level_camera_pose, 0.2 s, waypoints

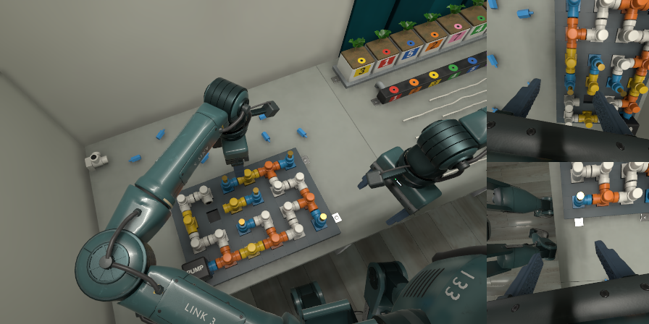R 240 633 208, -19 98 -10, -50 -1 87, 80. L -56 634 325, 0 100 0, 17 0 -99, 80. Base. Camera 798, -6 90 44, 100 6 0
R560658302481598490450499587080 L486659331500600500517500401080 B500500500

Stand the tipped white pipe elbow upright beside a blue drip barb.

B493519461
